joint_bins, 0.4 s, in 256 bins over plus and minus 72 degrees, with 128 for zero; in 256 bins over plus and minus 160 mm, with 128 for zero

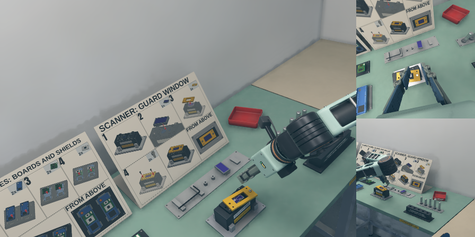R joints 71 70 101 144 75 -71 83, 466 21 144, 58 1 -81, 0 -100 -2, 36. Torso joints 368. Camera 27 461 793, 71 -41 -57, -59 -79 -16

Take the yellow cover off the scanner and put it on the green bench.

110 129 120 127 123 120 151 193 128
